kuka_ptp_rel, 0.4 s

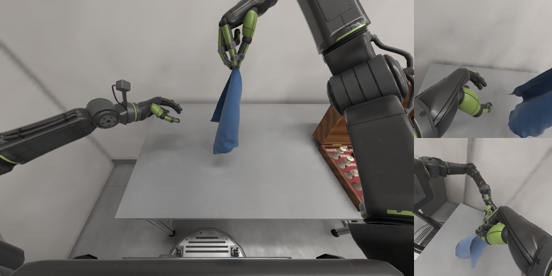R joints 102 17 -53 54 118 -111 -24, 463 -66 395, -34 1 -94, 1 100 0, 0, tips 12 40 125, 24 45 124, 5 51 126, -10 43 56, -22 42 51. L joints 77 63 -80 114 77 -26 76, 508 112 197, 2 -84 -54, -100 -2 -1, 41, tips 15 -19 124, 24 -75 125, 7 -75 125, -10 -40 66, -21 -39 60. Torso joints 345. Base. Head 0 49. Camera 101 1 530, 66 0 -75, 0 -100 0

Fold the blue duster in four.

L: GRIP(41.4)
